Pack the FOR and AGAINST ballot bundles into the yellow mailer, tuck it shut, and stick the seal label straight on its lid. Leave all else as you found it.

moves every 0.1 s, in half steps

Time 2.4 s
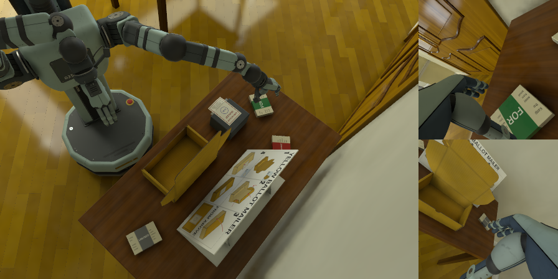C567 R432721367500600500551500414080t513490603i518589604m503590605r489590602e354669386 L575777418500600500404500472081t513510603i518411604m503411605r489410602e482709420

L496496501
L494496502
hold
hold
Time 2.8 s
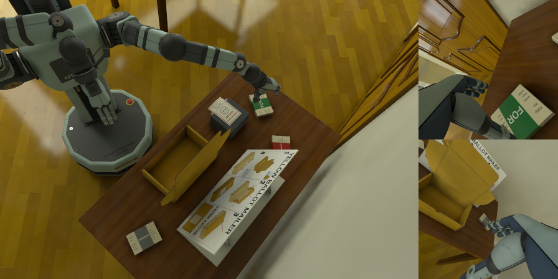C567 R432721367500600500551500414080t513490603i518589604m503590605r489590602e354669386 L574777418500600500404500472081t513510603i518411604m503411605r489410602e481708420

L497502499
L493524498500498500500
L490546497
L492550497500498500500e505536485
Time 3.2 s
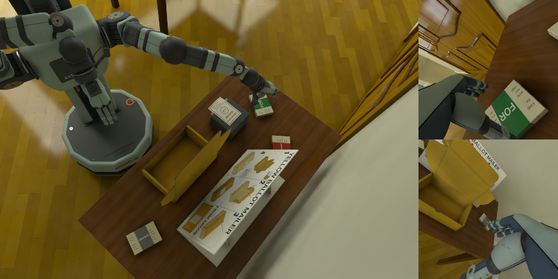C567 R432721367500600500551500414080t513490603i518589604m503590605r489590602e354669386 L573784417500600500404500471081t513510603i518411604m503411605r489410602e482711419

L493544498
L496540500
L496534501
L498518501
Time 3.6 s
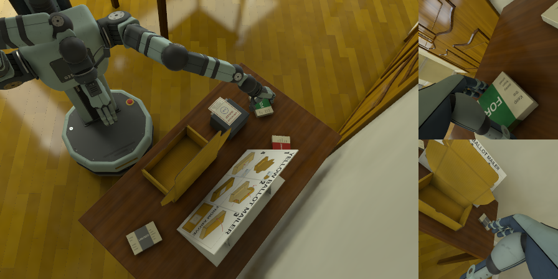C567 R432721367500600500551500414080t513490603i518589604m503590605r489590602e354668386 L573793417500600500405500470081t513510603i518411604m503411605r489410602e483717417

hold
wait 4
L496496501
hold
hold
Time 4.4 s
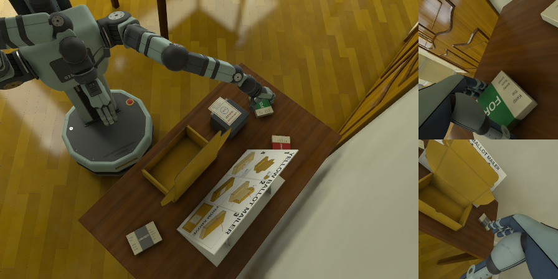C567 R432721367500600500551500414080t513490603i518589604m503590605r489590602e354668386 L573793417500600500405500470081t513510603i518411604m503411605r489410602e483717417

hold
Lt500497501i500503501m500503500r500504500
Lt500494501i500507501m500507500r500507500
Lt500490501i500510501m500510500r500510500
Lt500494500i500505500m500505500r500505500
Lt499500500i500504500m500505500r500505500
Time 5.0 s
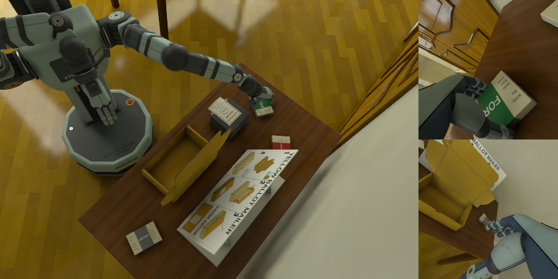C567 R432721367500600500551500414080t513490603i518589604m503590605r489590602e354668386 L573793417500600500405500470073t513504604i518419605m503419605r490419602e483717417

Lt500494501m500501500r500505500
Lt500481502i500510501m500505500
Lt502467500i500514501m500507500
Lt501466499i500516501m500508500r500504500
Lt501468498i499517501m500509500e508486516
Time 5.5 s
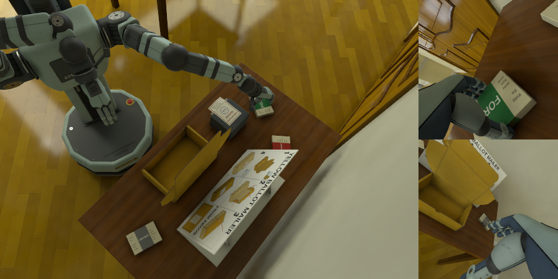C567 R432721367500600500551500414080t513490603i518589604m503590605r489590602e354668386 L573793417500600500405500470069t513501605i518420605m503420605r489420602e483717417

Li499518501r500506501e513476527
Lm500510500e513480527
Lt500469498i500519501r501506501e513484527
Le515488528
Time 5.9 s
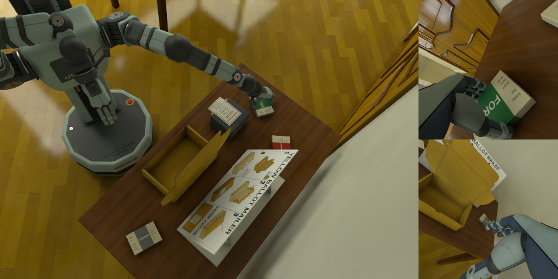C567 R432721367500600500551500414080t513490603i518589604m503590605r489590602e354669386 L573793417500600500405500470068t514500605i517420606m503419605r489420602e485712423

Le516492530
R493498498 L496484501e512488525
R488498496 L496458501
R483500494 L490438502
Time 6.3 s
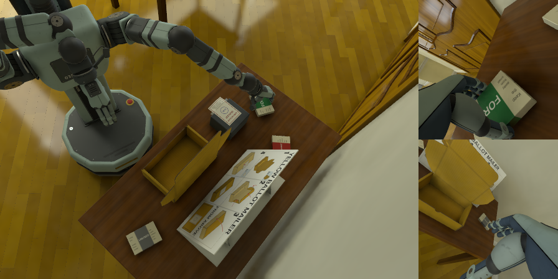C567 R431721367500600500551500414080t513490603i518589604m503590605r489590602e353668385 L573789417500600500405500470068t514501605i517420606m503420605r489420602e487707428

R479500491 L481428505500504500500t498469497i500519500r500505500
R479498491 L463430514500510500500
R479498491 L438438524500520500500
R477498490 L420446525500526500500
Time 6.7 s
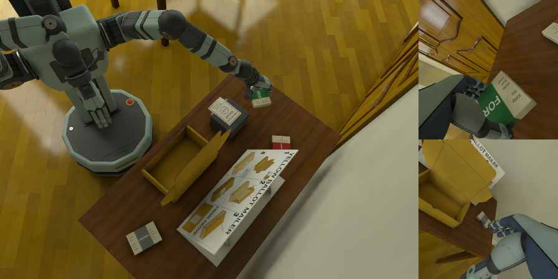C567 R428721365500600500551500414080t513490603i518589604m503590605r489590602e349668383 L567776419500600500403500476068t512501605i518421606m503420605r489420602e479692432

R477498490 L408452518500528500500t500471499i500516501m501509500e433424522
R476498488 L407460498501528502500t501472499m501508499
R478500487 L412470468501528502500t501474500i500515501
R480500488 L421482440500528500500i499514501m500508500
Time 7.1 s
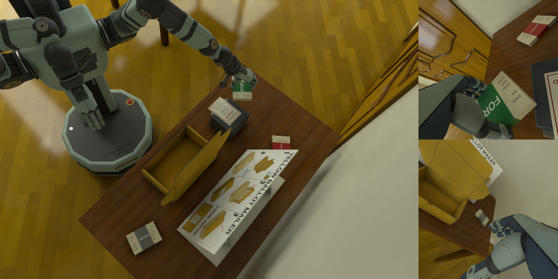C567 R423721362500600500551500414080t513490603i518589604m503590605r489590602e345669381 L548767421500600500400500497069t512501604i518421606m504420605r489420602e464678436

R480500488 L430492424500524500500m500507500
R479498489 L434496418501522502500
R477498490 L435496416500522500500t501472499i500515500
R477498490 L434496418500522500500
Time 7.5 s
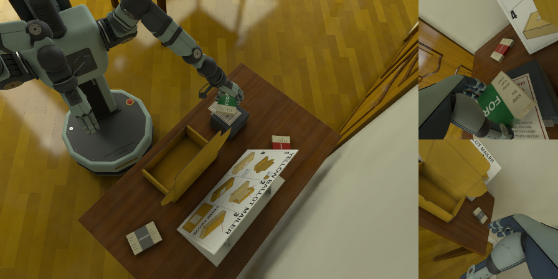C567 R419721359500600500551500414080t513490603i518589604m503590605r489590602e341669379 L531765402500600500402500518069t512501605i517420606m503420605r489420602e454675431

R477500490 L434496418498522501500t501471499i500516501m500508500
R477500490 L436498418498522501500
R479498491 L436498418500522500500t500473499i500515501
R479498489 L436498418500522500500
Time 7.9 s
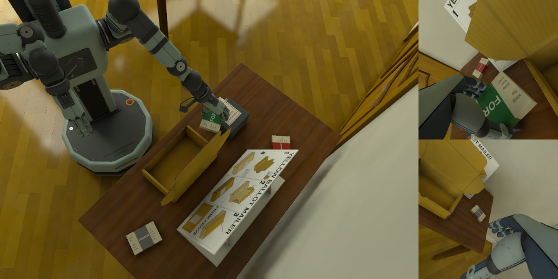C567 R415721357500600500551500414080t513490603i518589604m503590605r489590602e336669378 L519765386500600500405500532069t513501605i518420606m503420605r489420602e446676425

R477500490 L436496418498524501500
R477498492 L436496418498524501500
R479498491 L437496419500522500500
R481498490 L437498419500522500500e482514477
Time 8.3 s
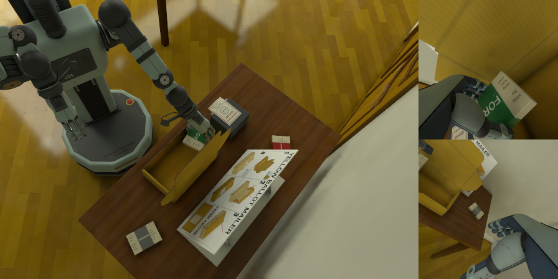C567 R410721355500600500551500414080t513490603i518589604m503590605r489590602e332670376 L505765367500600500413500548069t513501605i518420606m503420605r489420602e440678420

R482500492 L436498418498522501500e498514484
R484500493 L441496424498520501500e502514484
R487498494 L449496436500518500500e506514483
R490498497 L466498455500512500500e510512487
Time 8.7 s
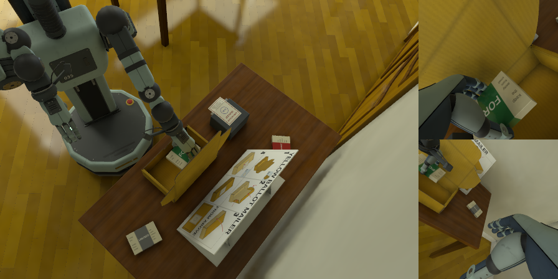C567 R406721352500600500551500414080t513490603i518589604m503590605r489590602e329671375 L490765347500600500422499563069t513501605i518420606m503420605r489420602e439680417

R494498500 L484498481e509506495
hold
hold
hold
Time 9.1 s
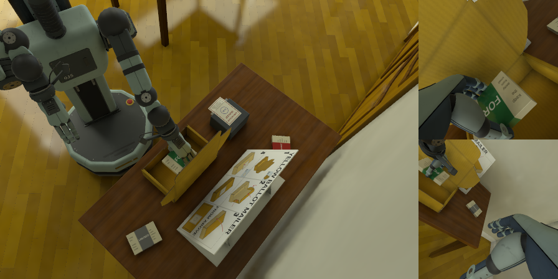C567 R406721352500600500551500414080t513490603i518589604m503590605r489590602e328671375 L488765345499600500424499565069t513501605i518420606m503420605r489420602e440681416

hold
hold
L503500503
hold
hold
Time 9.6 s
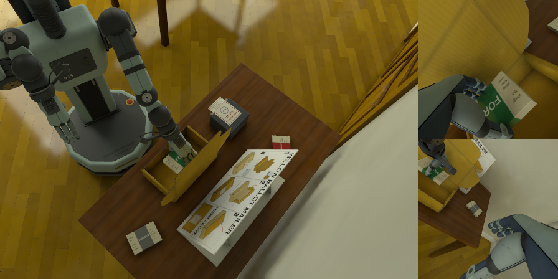C567 R406721352500600500551500414080t513490603i518589604m503590605r489590602e328671375 L489766345499600500424499565069t513501605i518420606m503420605r489420602e440681416

hold
L497528503499502498500
L497558503
L498570501
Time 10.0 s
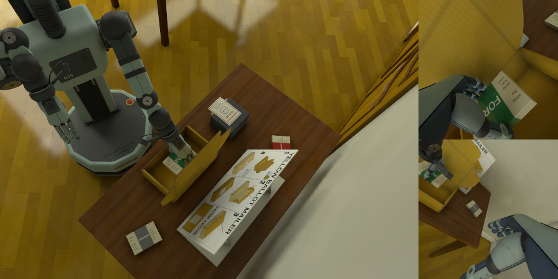C567 R406721352500600500551500414080t513490603i518589604m503590605r489590602e328671375 L489772345500600500424500565069t513501605i518420606m503420605r489420602e441683414

L499570503
L499566503
R498498505 L499556503499500498500
L499542503
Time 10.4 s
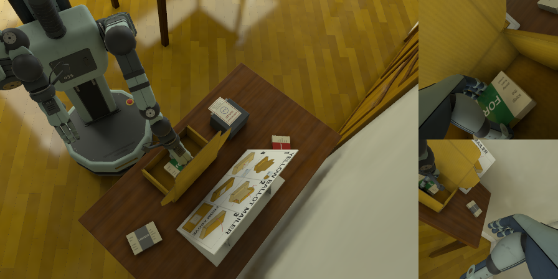C567 R406721352500600500551500414080t513490603i518589604m503590605r489590602e328671375 L489787345500600500424500565069t513501605i518420606m503420605r489420602e444690408

L499530503
L499514503e515512494
hold
hold
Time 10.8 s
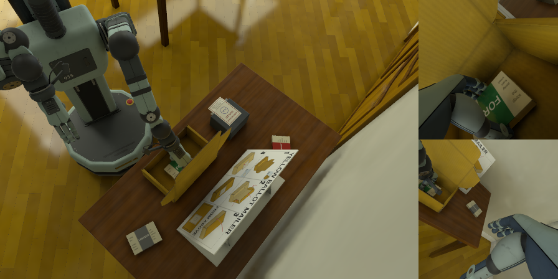C567 R406721352500600500551500414080t513490603i518589604m503590605r489590602e328671375 L488791345501600500424501565069t513501605i518420606m503420605r489420602e446693406

L499498503
Lt500479501i499511501m500506500r501504501
Lt500493501i500504501m500502500r500501500
Lt500501500i500499500m500499500r500499500
hold
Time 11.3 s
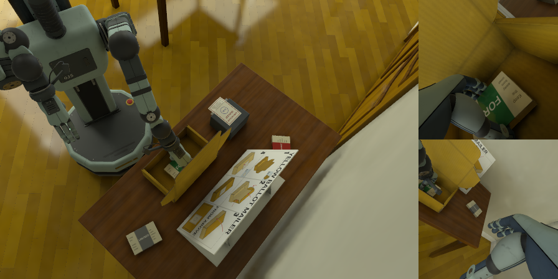C567 R406721352500600500551500414080t513490603i518589604m503590605r489590602e328671375 L488791345501600500424500565072t513504604i518419606m503419605r489419602e446693406

Li500499500m500499500r500499500
Lt500500501i500499500m500499500r500499500
Lt500502500i500498500m500497500r500497500
Lt500505499i500496499m500494500r500494500
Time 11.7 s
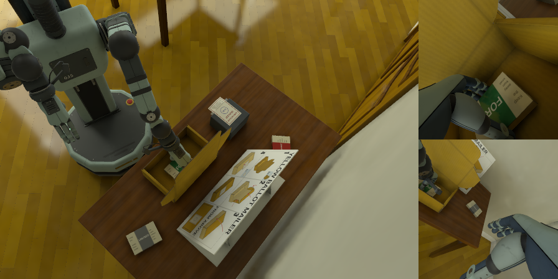C567 R406721352500600500551500414080t513490603i518589604m503590605r489590602e328671375 L488791345501600500424501565076t513505605i518417606m503417605r489417602e446693406

Li500496499m500495500
hold
Lt500501500i500498500
hold
hold
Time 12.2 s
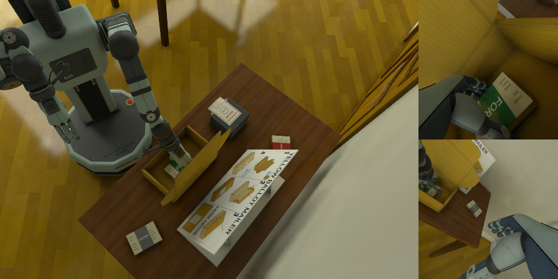C567 R406721352500600500551500414080t513490603i518589604m503590605r489590602e328671375 L488791345501600500424501565081t512509604i518413605m503413605r489413602e446693406

hold
hold
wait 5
L498494501
L498474501
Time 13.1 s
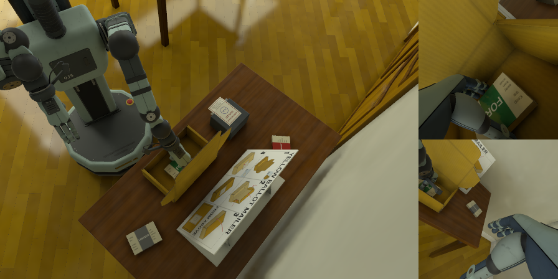C567 R406721352500600500551500414080t513490603i518589604m503590605r489590602e328671375 L488790345501600500424500565081t512509604i518413605m503413605r489413602e446692407

L499450503
L497434503
L497428503
L499428503
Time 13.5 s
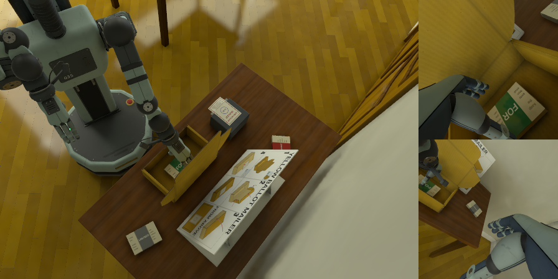C567 R406721352500600500551500414080t513490603i518589604m503590605r489590602e328671375 L488778345501600500424501565081t512509604i518413605m503413605r489412602e443685412

L499430503
L499434503
L499442503
L499464503
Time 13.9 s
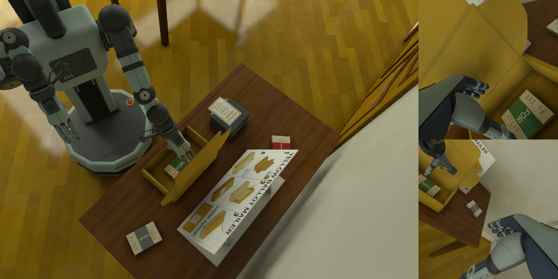C567 R406721352500600500551500414080t513490603i518589604m503590605r489590602e328671375 L488763345501600500424501565081t512509604i518413605m503413605r489412602e440680418

hold
hold
hold
hold
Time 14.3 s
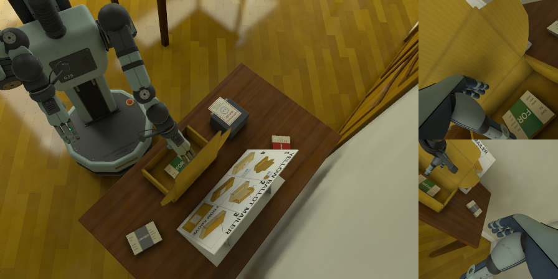C567 R406721352500600500551500414080t513490603i518589604m503590605r489590602e328671375 L488763345501600500424501565081t512509604i518413605m503413605r489412602e440679418

L477500518
L451500534
L435496542e474474534
L426496548e488472541
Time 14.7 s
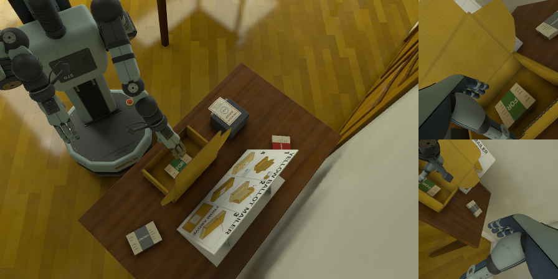C567 R405721352500600500551500414080t513490603i518589604m503590605r489590602e328671375 L477763353501600500424501565081t512509604i518413605m503413605r489412602e435675423

L424500549e491474544
L426500548e494478541
L435500542e490482534
L449498535e490488525
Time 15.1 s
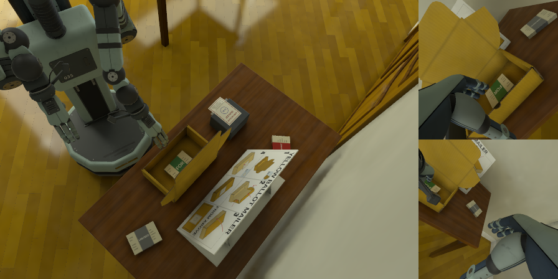C567 R406721352500600500551500414080t513490603i518589604m503590605r489590602e328671375 L462763362501600500424501565081t512509604i518413605m503413605r489412602e433670432

L471498520e499494513
Le503498503
L499500503501502502500
hold
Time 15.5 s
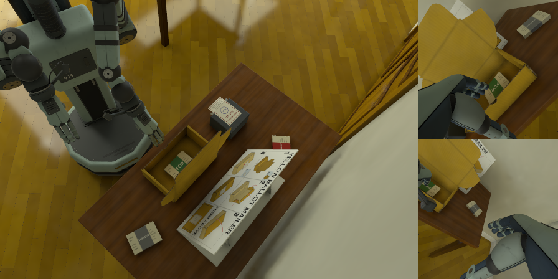C567 R406721352500600500551500414080t513490603i518589604m503590605r489590602e328671375 L460763364500600500425500566081t512509604i518413605m503413605r489412602e433669434

hold
B501500500
B507501502
L500500500 B519503505
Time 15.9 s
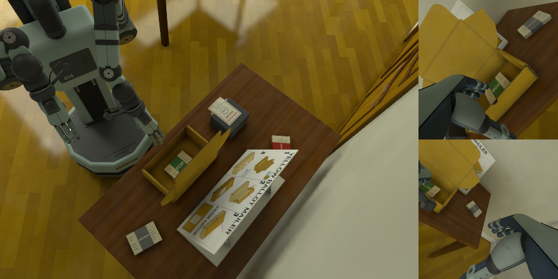C567 R407720351500600500552500414080t513490603i518589604m503590605r489590602e329671374 L461762363501600500424501565081t512509604i518413605m503413605r489412602e434669434

B532505508
B541507510
B546507511
B545507511
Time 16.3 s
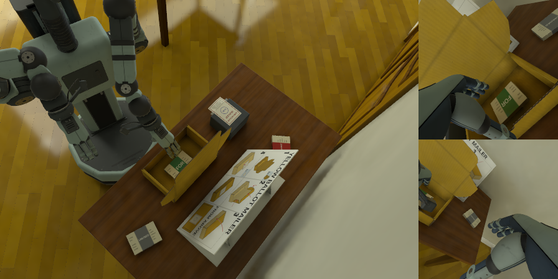C567 R421721339500600500554501416080t513490603i518589604m503590605r489590602e342671360 L474763352500600500423500563081t512509604i518413605m503413605r489412602e445669422

B539506510
B530505508
B518503505
hold
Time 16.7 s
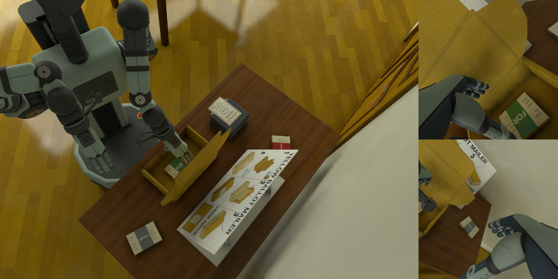C567 R433721329499600501556501417080t513490603i518589604m503590605r489590602e353671349 L486763344500600500421500561081t512509604i518413605m503413605r489412602e455669414

hold
hold
hold
hold
